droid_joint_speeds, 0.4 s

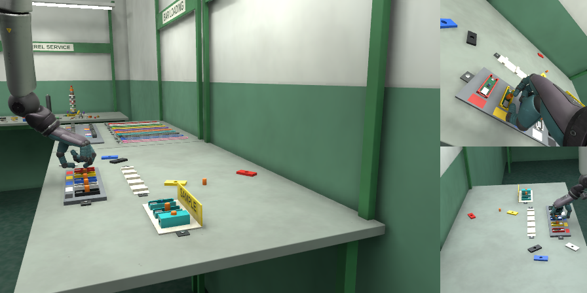R joints -51 48 19 124 55 -44 -24, 283 357 36, 5 2 -100, 91 42 5, 9, tips 17 31 106, 17 66 113, 6 43 74, -10 40 65, -21 39 59. Torso joints 745. Base. Camera 759 -671 302, -5 98 -19, 100 5 -1

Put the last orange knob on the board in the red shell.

[0.04, -0.03, -0.02, -0.01, -0.02, 0.05, -0.03, 0.84, 0.000, -0.013, 0.000, 0.001, 0.008, -0.008, 0.000, 0.000, 0.000, 0.000, 0.000, 0.003, 0.000, 0.000, 0.000, 0.001, 0.000, 0.000, 0.000]
